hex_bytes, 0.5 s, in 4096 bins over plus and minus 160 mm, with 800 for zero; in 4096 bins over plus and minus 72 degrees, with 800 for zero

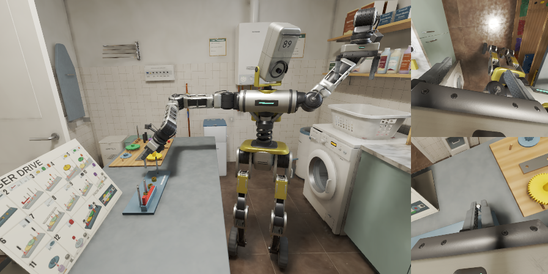R -319 398 912, -67 73 11, 16 0 99, 9. L 597 42 837, 0 100 0, -95 0 30, 110. Base. Camera 507, -1 32 95, 100 3 0

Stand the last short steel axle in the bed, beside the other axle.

59F33D6148038017FCFFF800800800800800800000800800800
